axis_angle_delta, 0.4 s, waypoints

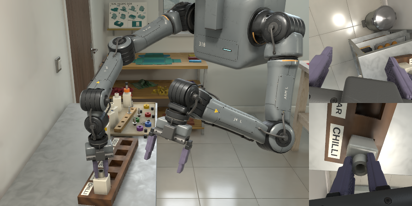R 562 -74 971, 0 0 -100, -94 35 0, 24. L 490 220 1142, 33 1 -94, 50 -85 17, 94. Camera 967 874 1640, -52 -77 -36, -82 57 -1

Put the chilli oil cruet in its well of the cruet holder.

right position: 0.0 0.0 -0.1; rotation: 0.66 -0.62 0.43 0.1; gripper: 4.0
left position: 0.0 0.0 0.0
